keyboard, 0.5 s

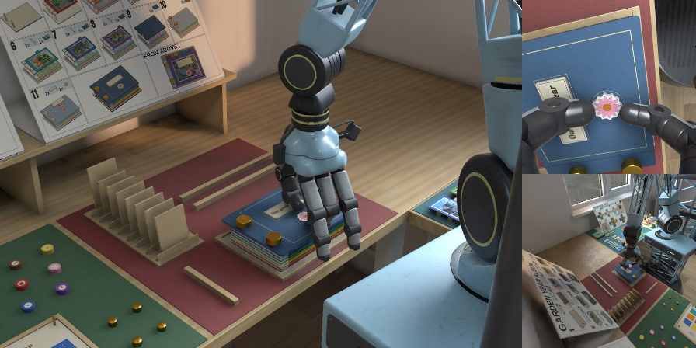R 77 697 1053, 0 100 0, 50 0 -86, 23, tips 0 -26 158, 30 94 176, 0 20 160, -30 95 176. Camera 747, 0 50 86, 100 0 0

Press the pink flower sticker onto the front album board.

> r6 z6 thumb 0 -1 0 index 0 21 -12 middle 0 3 0 ring 0 22 -13
